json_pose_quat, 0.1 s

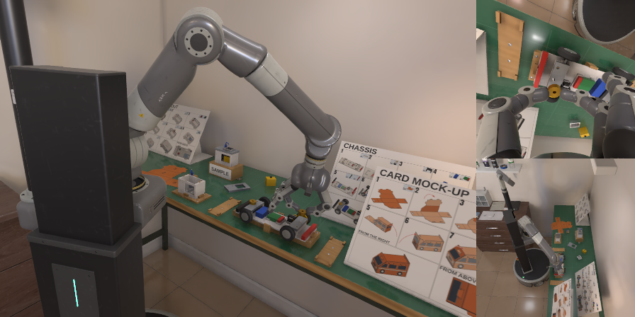R 207 -527 95, 18 6 -98, 14 99 8, 18, tips 0 -23 159, 30 94 176, 0 18 161, -30 95 176. Base. Camera -641 -450 539, 93 15 -33, 19 -98 7
{"arm": {"position": [0.207, -0.527, 0.095], "rotation": [0.089, 0.074, 0.993, 0.035], "gripper": 0.018, "thumb": [0.000, -0.023, 0.159], "index": [0.030, 0.094, 0.176], "middle": [0.000, 0.018, 0.161], "ring": [-0.030, 0.095, 0.176]}, "base": [0.000, 0.000, 0.000]}

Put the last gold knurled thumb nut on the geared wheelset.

{"arm": {"position": [0.208, -0.527, 0.093], "rotation": [0.089, 0.074, 0.993, 0.032], "gripper": 0.003, "thumb": [0.000, -0.016, 0.155], "index": [0.030, 0.095, 0.176], "middle": [0.000, 0.006, 0.155]}}
